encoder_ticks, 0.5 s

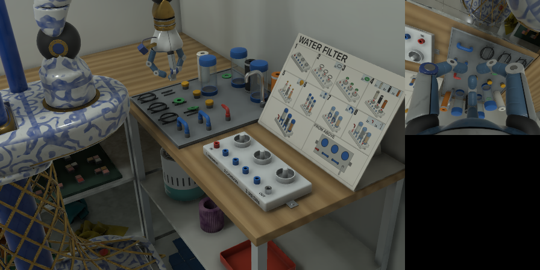R joints 14 4 2 138 0 38 -93, 338 -60 192, -1 0 -100, 15 99 0, 19, tips 0 -19 133, 14 8 133, -14 8 133. Torso joints 584. Base. Camera -135 -1278 782, 36 77 -52, 89 -45 -6
2210,2095,2071,3621,2047,2483,985,19,0,-19,133,14,8,133,-14,8,133,584,0,0,2048

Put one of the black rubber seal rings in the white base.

2158,2177,2093,3634,2035,2383,1090,16,0,-17,132,13,7,132,-13,7,132,584,0,0,2048
